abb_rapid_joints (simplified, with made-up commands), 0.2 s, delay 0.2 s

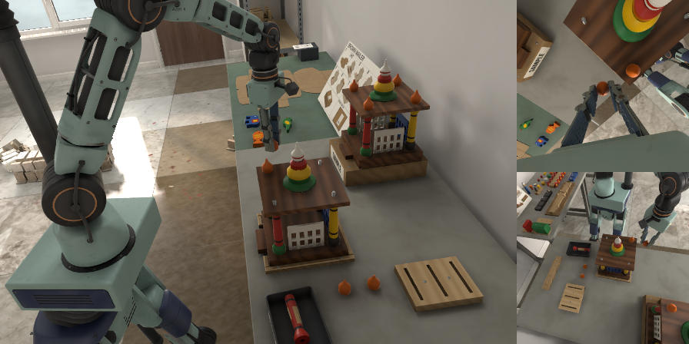R joints -29 27 24 96 -13 59 -101, 375 370 235, 1 0 -100, -37 -93 0, 27. Torso joints 404. Base. Camera 471 -565 765, -13 82 -55, 99 9 -10
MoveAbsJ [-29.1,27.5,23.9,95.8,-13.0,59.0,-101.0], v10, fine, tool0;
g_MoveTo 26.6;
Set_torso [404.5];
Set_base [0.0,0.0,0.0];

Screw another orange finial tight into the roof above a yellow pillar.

MoveAbsJ [-14.1,33.8,32.9,88.3,-20.1,63.6,-154.9], v300, fine, tool0;
g_MoveTo 17.1;
